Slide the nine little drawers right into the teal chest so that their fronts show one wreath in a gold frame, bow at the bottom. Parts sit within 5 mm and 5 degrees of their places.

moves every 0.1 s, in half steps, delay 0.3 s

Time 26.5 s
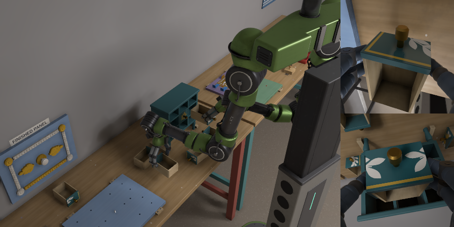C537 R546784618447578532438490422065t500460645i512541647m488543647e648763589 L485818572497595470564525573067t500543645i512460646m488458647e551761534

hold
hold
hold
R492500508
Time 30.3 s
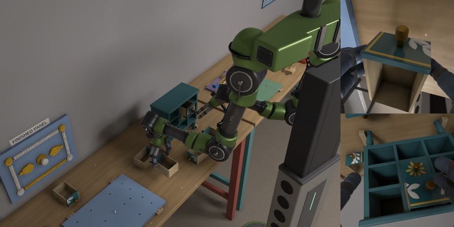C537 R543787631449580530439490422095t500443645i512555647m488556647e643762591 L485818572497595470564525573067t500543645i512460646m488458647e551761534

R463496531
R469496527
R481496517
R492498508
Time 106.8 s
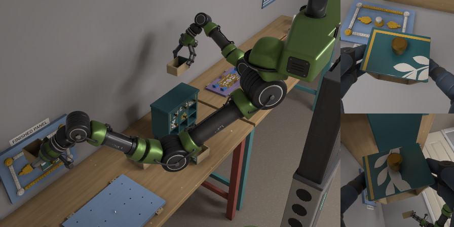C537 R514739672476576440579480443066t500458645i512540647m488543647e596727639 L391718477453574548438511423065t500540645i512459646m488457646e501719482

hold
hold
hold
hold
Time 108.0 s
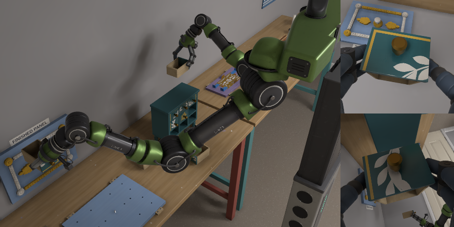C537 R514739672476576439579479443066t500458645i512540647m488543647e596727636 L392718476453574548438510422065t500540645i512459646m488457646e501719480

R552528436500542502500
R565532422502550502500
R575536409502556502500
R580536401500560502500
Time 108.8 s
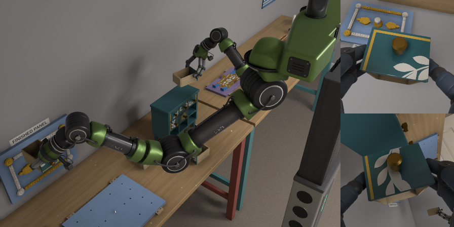C537 R527747654454576454552481416066t500458645i512540647m488543647e613748614 L392718476453574548438511422065t500540645i512459646m488457646e501719480

R589550415498560500500
R585558423496560500500
R574572439498560502500 L504496502
R560588456498560502500
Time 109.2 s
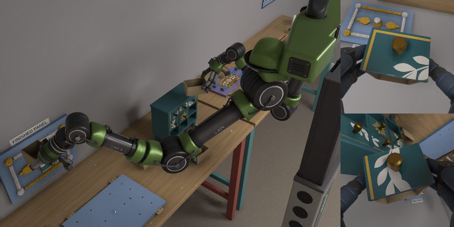C537 R541754638440576474518482403066t500458645i512540647m488543647e634757592 L392718476453574548438511422065t500540645i512459646m488457646e501719480

R543608476498560500500
R528624493498558500500
R514632505500556502500
R502628512502554502500
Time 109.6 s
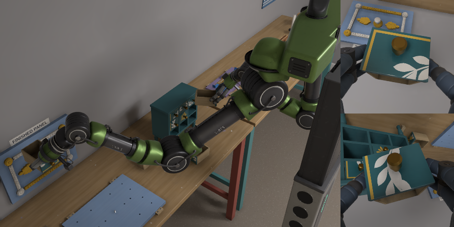C537 R554766627434575497482480404066t500458645i512540647m488543647e658756577 L392718476453574548438511422065t500540645i512459646m488457646e501719480

R491606518502544502500
R481578525502534502500
R477546527502520502500
R477522525
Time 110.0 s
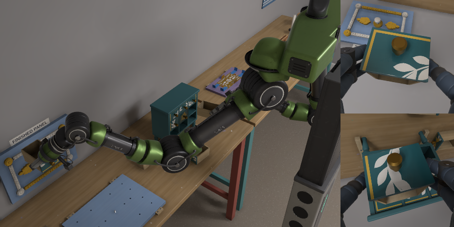C537 R557788627437575519451480415066t500458645i512540647m488543647e666755578 L392718476453574548438510422065t500540645i512459646m488457646e501719480

R485506519
hold
hold
hold
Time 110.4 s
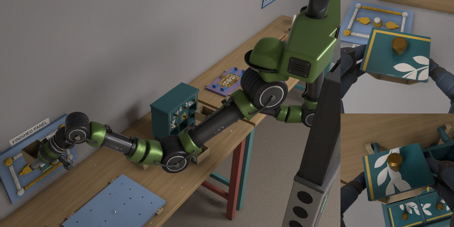C537 R553798632440574529439481423066t500458645i512540647m488543647e660756580 L391718476453574548438511422065t500540645i512459646m488457646e501719480

hold
R492500512
R483502523500498502500
R475502529
R475502529
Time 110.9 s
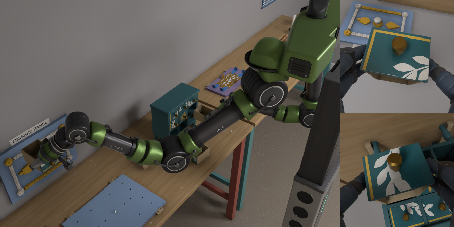C537 R552799633440574529439481423066t500458645i512540647m488543647e658756581 L392718476453574548438511422065t500540645i512459646m488457646e501719480

R475498525
R477498525
R471498527
R463498531
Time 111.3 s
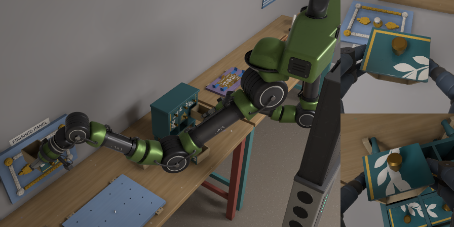C537 R548799637439574529440480423066t500458645i512540647m488543647e654757581 L391718476453574548438511422065t500540645i512459646m488457646e501719480

R455498538
R453498540
R457498536
R467498529
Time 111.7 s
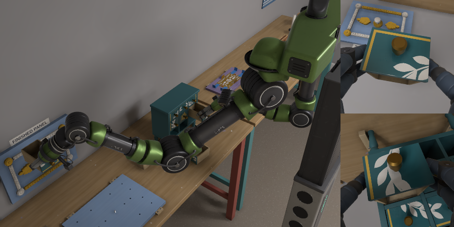C537 R542799642439574529440480423066t500458645i512540647m488542647e647758583 L392718476453574548438510422065t500540645i512459646m488457646e501719480

R481498517
hold
R500498502
R502498500
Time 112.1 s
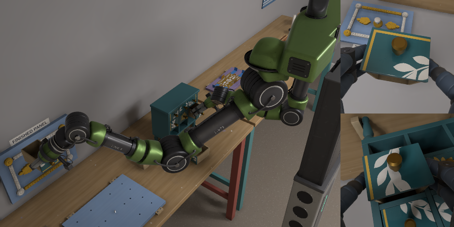C537 R534799648439574529439480423066t500458645i512540647m488542647e638758587 L391718476453574548438510422065t500540645i512459646m488457646e501719480

hold
hold
R504500498t500513499i500489499m500490499
Rt500501500i500500501m500500501
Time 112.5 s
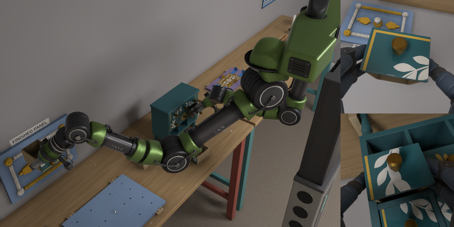C537 R533799649439574529439480423066t500458645i512540647m488542647e637758587 L392718476453574548438511422065t500540645i512459646m488457646e501719480

R506498496t500499500i500501500m500502500
Rt500498500i500503500m500503500
R506498498t500497500i500504500m500504500
R510500496t500493500i500508500m500507500
R525500483t500486500i500513500m500512500
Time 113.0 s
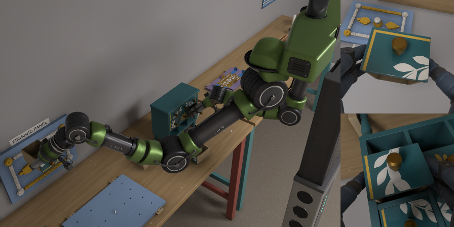C537 R533799649439574529439480423069t500456645i512541647m488544647e637758587 L392718476453574548438511422065t500540645i512459646m488457646e501719480

R545500470t500490500m500508499
R567504464500500498500
R583508467498500498500t500499500
R588516487496498496500m500501500
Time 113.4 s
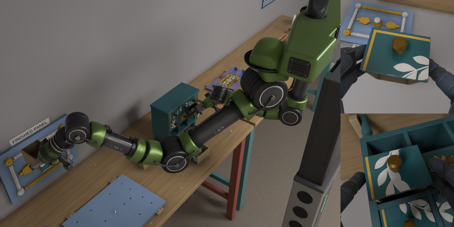C537 R534799647439574529440480423085t500448645i512549647m488551647e639758586 L391718476453574548438511422065t500540645i512459646m488457646e501719480

R580522509496498496500
R559522532
R534520543
R504512544
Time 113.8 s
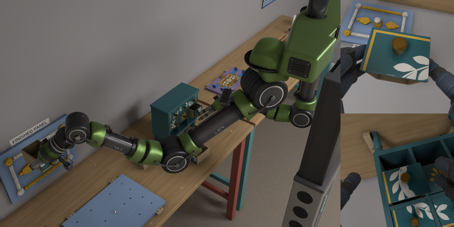C537 R547801642440575528440480423095t500443645i512555647m488555646e651757582 L392718476453574548438511422065t500540645i512459646m488457646e501719480

R480506543500502500500
R467500537
R463498535
R465498531
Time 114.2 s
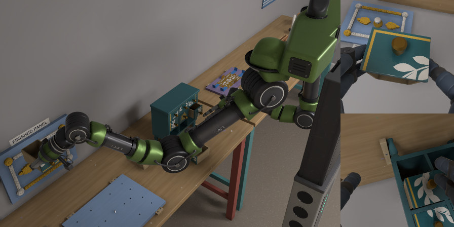C537 R554804648441576527440480423096t500443645i512555647m488556646e653757579 L392718476453574548438511422065t500540645i512459646m488457646e501719480

R471498527
R481500517
R492498508
hold
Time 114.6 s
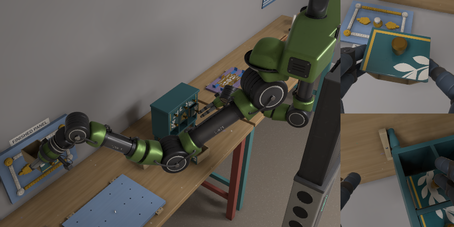C537 R547804654441576527439480423096t500443645i512555647m488556646e645758583 L391718476453574548438511422065t500540645i512459646m488457646e501719480

hold
R523496485 L523510521
R545492474 L544526544500498500500
R566474488 L571546571500496500500
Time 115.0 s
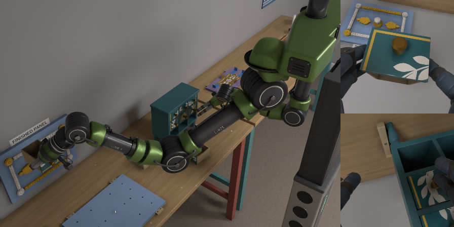C537 R545804657441576527439480423096t500443645i512555647m488556646e642758585 L391718476453574548438511422065t500540645i512459646m488457646e501719480

R571454515500502498500 L587556587500494500500
R572436549 L600562596498494500500
R569426572 L604566600498494498500
R567422582 L604566600500494498500
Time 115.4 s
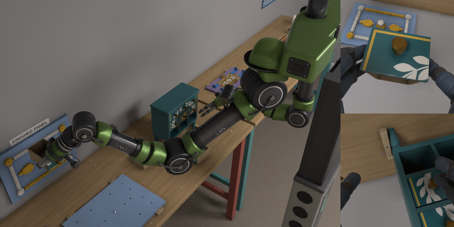C537 R550803654441576527439480423096t500443645i512555647m488556646e648758582 L397722482452574547439510422065t500540645i512459646m488457646e506726484

R569420584 L606566598500494498500
R573420583 L608564596500494498500
R575422581 L612562596
R571430573 L613560594500496498500
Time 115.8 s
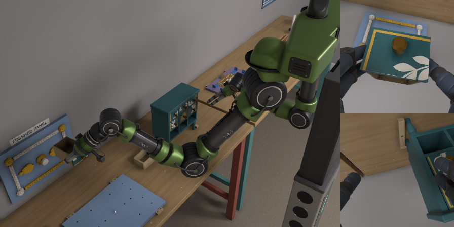C537 R562791664442577527438480424096t500443645i512555647m488556646e648758580 L414734499450575545442510419065t500540645i512459646m488457646e521741494

R562438564500498502500 L613560594500496498500
R550454548 L615560592500496498500
R535468535 L615560590500498498500
R521482519 L617560588500498498500
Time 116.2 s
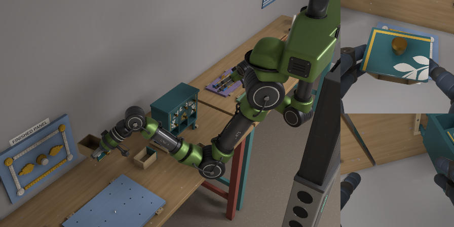C537 R572779677442577527439480424096t500443645i512555647m488556646e644758583 L429744514450575543445510417065t500540645i512459646m488457646e540751501

L617560584500498498500
L619560582
L619560582500500496500
L619560582
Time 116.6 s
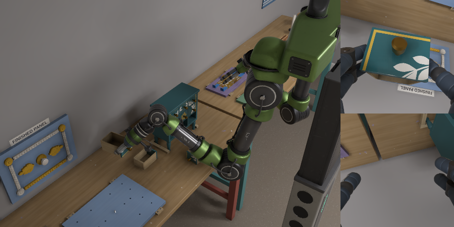C537 R580772686441576526440480423096t500443645i512555647m488556646e641758587 L451756533449576541447510416065t500540645i512459646m488457646e559756502

L621560580
L621560580502502498500
L623560578502504496500
L621560578
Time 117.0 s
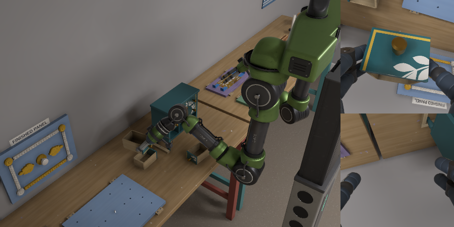C537 R581771686441576526439480423096t500443645i512555647m488556646e641758588 L471766548450577540448510415065t500540645i512459646m488457646e575758498

L621560578500504498500
L619562580500506498500
L619562582
L615562586502506498500
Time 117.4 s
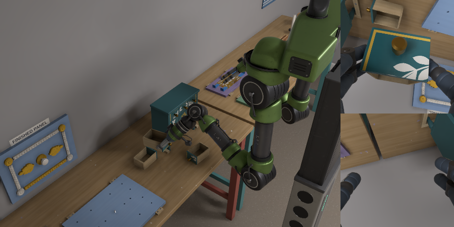C537 R581771686441576526439480423096t500443645i512555647m488556646e641758588 L492777562451577541447511416065t500540645i512459646m488457646e581757490

L613562590
L609562594502506500500
L608560598502506500500
L604560604502506500500
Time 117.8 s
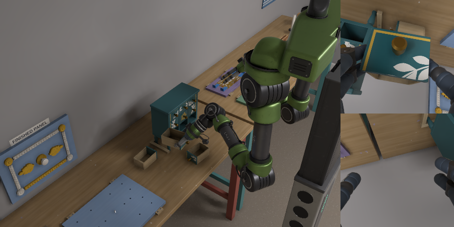C537 R581771686441576526439480423096t500443645i512555647m488556646e641758588 L510786574452577541446511417065t500540645i512459646m488457646e579757488

L602558606502506500500
L598556611502506502500
L594552613502506502500
L588548617504506504500
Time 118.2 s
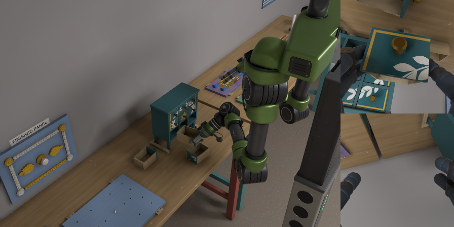C537 R580771686441576527439480423096t500443645i512555647m488556646e641758588 L528797591452576543443511418065t500540645i512459646m488457646e575758498

L580544617504506504500
L558534606504506502500
L531524591502506502500
L504514564502504500500
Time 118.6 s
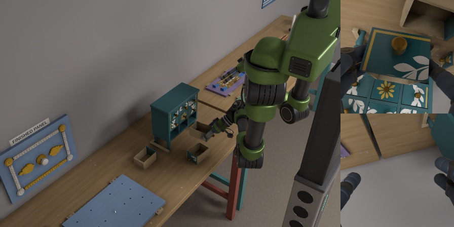C537 R581771686441576526439480423096t500443645i512555647m488556646e641758588 L547808614452575546441511420065t500540645i512459646m488457646e577756517

L488506542
L485500521
hold
hold
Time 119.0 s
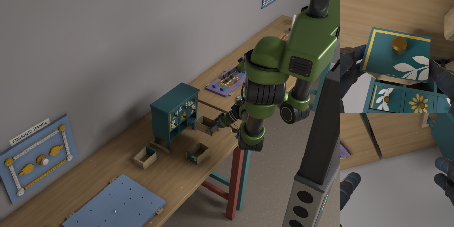C537 R581771686441576526439480423096t500443645i512555647m488556646e641758588 L554814631452573548438511422065t500540645i512459646m488457646e580750534

hold
hold
hold
L500498496
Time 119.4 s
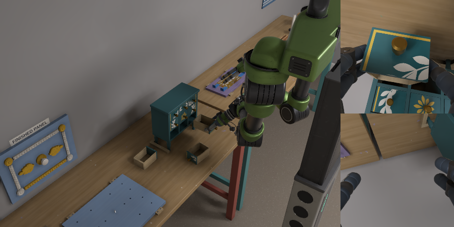C537 R581771686441576526439480423096t500443645i512555647m488556646e641758588 L551814634452573549438511422065t500540645i512459646m488457646e580749537

R498498494 L498500494
R496498492 L498500492
hold
hold
hold
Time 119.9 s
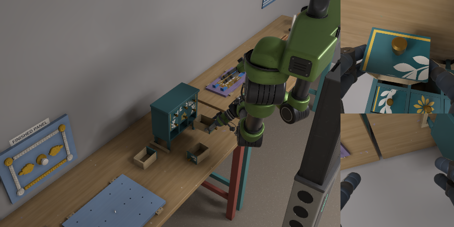C537 R580771686441576526439480423096t500443645i512555647m488556646e641758588 L551814634452573549438511422065t500540645i512459646m488457646e580749537

L490496508
L479494521500498500500
L473492525
L471494523
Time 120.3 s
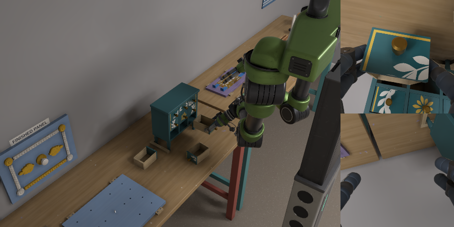C537 R580771686441576526439480423096t500443645i512555647m488556646e641758587 L551814633452573549438511422065t500540645i512459646m488457646e580749537

L475496519
L473498519
R502496496 L467498523
L459498530
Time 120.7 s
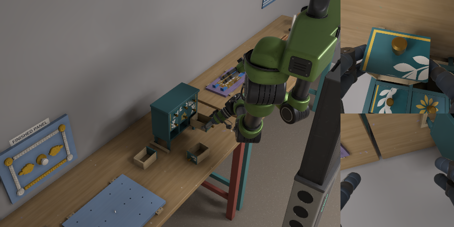C537 R580771686441576526439480423096t500443645i512555647m488556646e641758587 L547813637452573548439511422065t500540645i512459646m488457646e579747541

L453498534
L451496536
L457496532
L467496523
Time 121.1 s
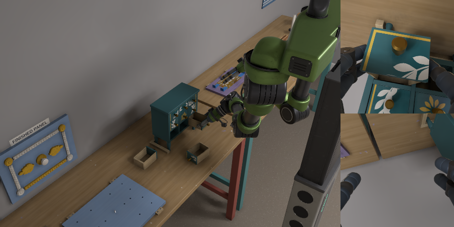C537 R580771686441576526439480423096t500443645i512555647m488556646e641758587 L540813643452573548439511422065t500540645i512459646m488457646e577744546

L480498513
hold
hold
hold
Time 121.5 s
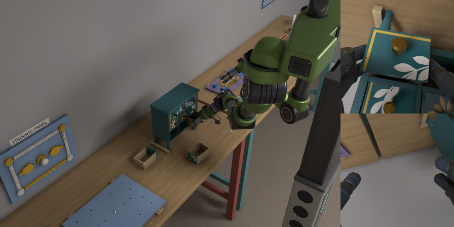C537 R580771686441576526439480423096t500443645i512555647m488556646e641758587 L534813648452573548439511422065t500540645i512459646m488457646e574739554

hold
Lt500481497i500515498m500517497
L502498496t500494500i500505500m500506500
L504498496t500501500i500499500m500499500
Lt500502500i500498500m500498500
L504498494t500503500i500497500m500497500
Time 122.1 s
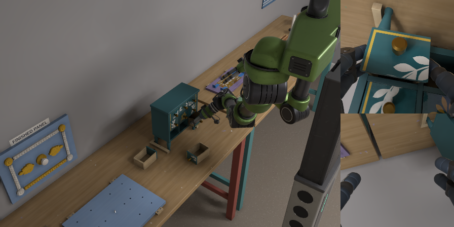C537 R580771686441576526439480423096t500443645i512555647m488556646e641758587 L533813649452573548438511422065t500540645i512459646m488457646e573738555

L506498492t500503500i500496500m500496500
L521498479t500513500i500489500m500489500
L539498465t500513500i500489500
L550504442498500500500
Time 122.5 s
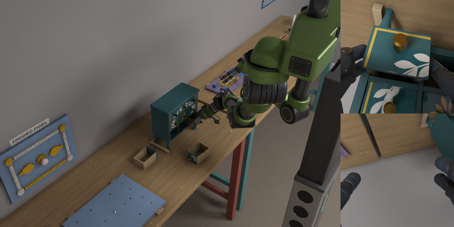C537 R580771686441576526439480423096t500443645i512555647m488556646e641758587 L533813648452573548439511422071t500544645i512456647m488455647e573738555

L551508426498498502500t500504500i500496500
L533516415
L509520418498498502500
L482520435
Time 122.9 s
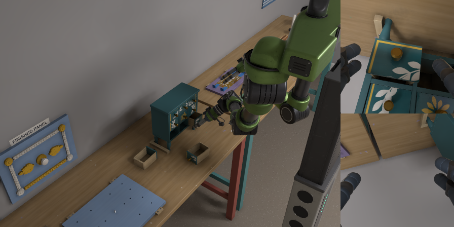C537 R580771686441576526439480423096t500443645i512555647m488556646e641758587 L538814644452573548439511422093t500556645i512446647m488445647e576743548

L464516457
L455510486
L456504510
L457500524
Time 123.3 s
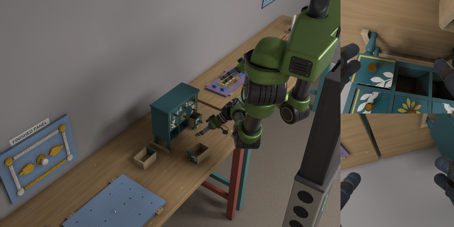C537 R580771685441576526439480423096t500443645i512555647m488556646e641758587 L541817629451573547439509421095t500557645i512444647m488444647e577750535

L459498530
L461498527
L467498523
L478498513
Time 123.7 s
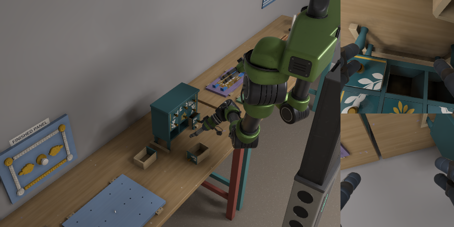C537 R580771686441576526439480423096t500443645i512555647m488556646e641758587 L533818631451574547439509421096t500557645i512444647m488444646e574750536

L488496506
hold
hold
L521496481500500498500t500504501i500496500m500498501
